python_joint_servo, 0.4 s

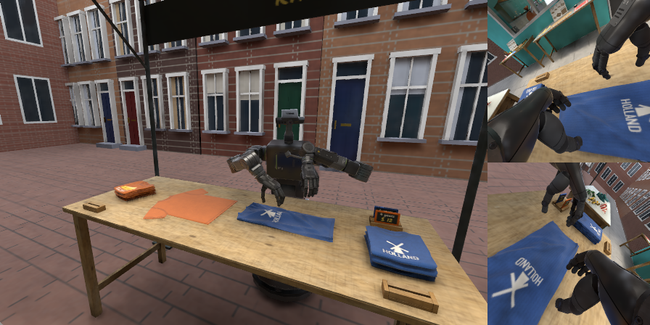R joints 96 9 -64 50 100 -84 -50, 608 13 130, -1 0 -100, -1 100 0, 61, tips 15 9 125, 21 85 125, 4 85 125, -13 86 121, -28 88 109. L joints 94 40 -65 120 57 -109 87, 497 154 156, 4 -6 -100, -94 -34 -2, 64, tips 15 -7 124, 21 -86 125, 4 -86 125, -13 -87 122, -28 -89 109. Torso joints 184. Base. Camera 1588 221 545, -92 -33 -22, -34 94 0
right.servo_j([1.673, 0.155, -1.119, 0.881, 1.740, -1.464, -0.870])
right.gripper.move(0.061)
right.move_thumb(0.015, 0.009, 0.125)
right.move_index(0.021, 0.085, 0.125)
right.move_middle(0.004, 0.085, 0.125)
right.move_ring(-0.013, 0.086, 0.121)
right.move_little(-0.028, 0.088, 0.109)
left.servo_j([1.649, 0.698, -1.143, 2.099, 0.997, -1.904, 1.527])
left.gripper.move(0.064)
left.move_thumb(0.015, -0.007, 0.124)
left.move_index(0.021, -0.086, 0.125)
left.move_middle(0.004, -0.086, 0.125)
left.move_ring(-0.013, -0.087, 0.122)
left.move_little(-0.028, -0.089, 0.109)
torso.move(0.184)
base.move(0.000, 0.000, 0.000)

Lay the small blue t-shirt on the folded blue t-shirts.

right.servo_j([1.659, 0.095, -1.132, 0.809, 1.725, -1.430, -0.891])
right.gripper.move(0.065)
right.move_thumb(0.015, 0.007, 0.125)
right.move_index(0.021, 0.087, 0.125)
right.move_middle(0.004, 0.087, 0.125)
right.move_ring(-0.013, 0.088, 0.121)
right.move_little(-0.028, 0.089, 0.109)
left.servo_j([1.732, 0.644, -1.285, 2.178, 1.057, -1.993, 1.922])
left.gripper.move(0.069)
left.move_thumb(0.015, -0.005, 0.124)
left.move_index(0.021, -0.088, 0.125)
left.move_middle(0.004, -0.089, 0.125)
left.move_ring(-0.013, -0.089, 0.122)
left.move_little(-0.027, -0.092, 0.108)
